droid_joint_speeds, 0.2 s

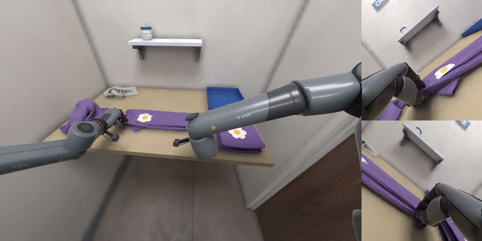R joints 107 55 -104 124 -152 79 -65, 566 -70 30, 54 -5 -84, 84 -7 54, 0, tips 16 37 123, 24 52 125, 6 54 126, -13 47 121. L joints 69 100 -98 122 -23 -30 123, 601 281 30, 54 -6 -84, -83 8 -54, 0, tips 16 -36 124, 24 -52 125, 6 -53 126, -13 -48 121. Torso joints 464. Base. Head 0 40. Camera 135 0 429, 77 0 -64, 0 -100 0

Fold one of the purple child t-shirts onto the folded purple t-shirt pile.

[0.00, 0.00, 0.00, 0.04, -0.01, 0.03, 0.02, 1.00, 0.000, 0.000, 0.000, 0.000, 0.000, 0.000, 0.000, 0.000, 0.000, 0.000, 0.000, 0.000, -0.02, 0.02, 0.00, 0.02, -0.03, -0.01, 0.02, 1.00, 0.000, 0.000, 0.000, 0.000, 0.000, 0.000, 0.000, 0.000, 0.000, 0.000, 0.000, 0.000, 0.000, 0.000, 0.000, 0.00, 0.00, 0.00]
